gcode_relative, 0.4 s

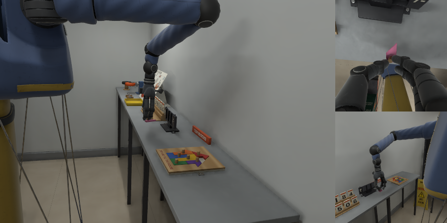R 565 -23 944, -6 -1 -100, -19 -98 2, 10, tips 0 -17 178, 15 10 177, -15 20 178. Base. Camera -12 -1251 1321, 49 84 -25, 87 -49 5

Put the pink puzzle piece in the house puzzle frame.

G91 G1 X6.3 Y-42.4 Z5.9 A0.5 B0.2 C-7.5 S0.0
M100 (base) -0.1 -0.3 -0.1
